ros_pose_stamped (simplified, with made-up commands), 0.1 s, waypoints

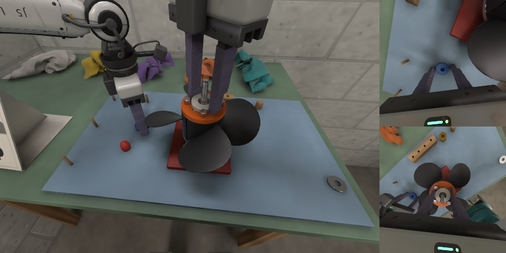R 386 -27 172, 2 0 -100, -78 -63 -1, 48. L 458 142 25, -1 0 -100, -91 -41 1, 56. Base. Head 0 48. Camera 149 0 355, 67 0 -74, 0 -100 0
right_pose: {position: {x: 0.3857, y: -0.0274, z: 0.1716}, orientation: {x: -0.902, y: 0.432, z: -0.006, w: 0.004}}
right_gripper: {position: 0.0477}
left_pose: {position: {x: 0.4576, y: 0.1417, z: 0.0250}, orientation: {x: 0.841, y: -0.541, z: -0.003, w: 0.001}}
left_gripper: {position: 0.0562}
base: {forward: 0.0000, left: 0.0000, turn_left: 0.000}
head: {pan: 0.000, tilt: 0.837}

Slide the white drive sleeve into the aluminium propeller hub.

right_pose: {position: {x: 0.3857, y: -0.0272, z: 0.1710}, orientation: {x: -0.902, y: 0.432, z: -0.007, w: 0.004}}
right_gripper: {position: 0.0607}
left_pose: {position: {x: 0.4577, y: 0.1416, z: 0.0249}, orientation: {x: 0.839, y: -0.545, z: -0.003, w: 0.001}}
left_gripper: {position: 0.0162}
base: {forward: -0.0001, left: 0.0000, turn_left: 0.000}
head: {pan: -0.014, tilt: 0.822}
